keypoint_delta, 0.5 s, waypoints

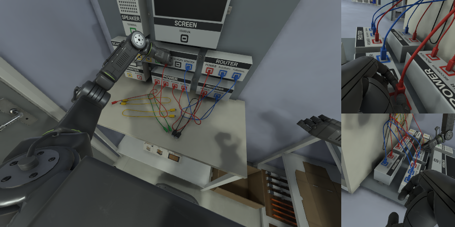R 494 339 221, 39 42 82, -90 0 43, 13, tips 15 22 90, 15 57 91, 6 36 62, -8 34 55, -18 33 50. L -20 333 610, 24 73 64, -94 0 35, 2, tips 16 -29 90, 16 -49 92, 6 -38 52, -8 -36 47, -18 -35 43. Base. Head 21 52. Camera 1395, 0 79 62, 100 0 0

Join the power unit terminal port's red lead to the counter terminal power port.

R500500501504500498496501502t500500500m500500500r500500500l500500500 L503501510505500499496500502t503476482i505523480m500500500r500500500l500500500 B500500500
